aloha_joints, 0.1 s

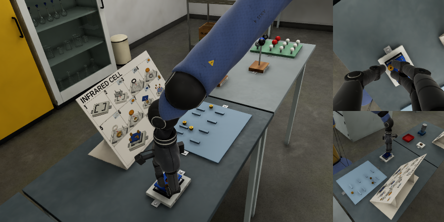R joints 119 -19 -136 76 -40 35 -128, 798 294 58, 6 0 -100, 75 -66 4, 12, tips 0 -18 176, 15 17 178, -15 16 178. Torso joints 622. Camera 491 718 684, 46 -69 -57, -86 -49 -10
[2.075, -0.325, -2.369, 1.322, -0.705, 0.610, -2.238, 0.08, 0.000, -0.018, 0.176, 0.015, 0.017, 0.178, -0.015, 0.016, 0.178, 0.622]

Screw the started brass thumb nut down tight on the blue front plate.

[2.050, -0.310, -2.332, 1.314, -0.767, 0.582, -2.486, 0.08, 0.000, -0.017, 0.176, 0.015, 0.016, 0.178, -0.015, 0.016, 0.178, 0.622]
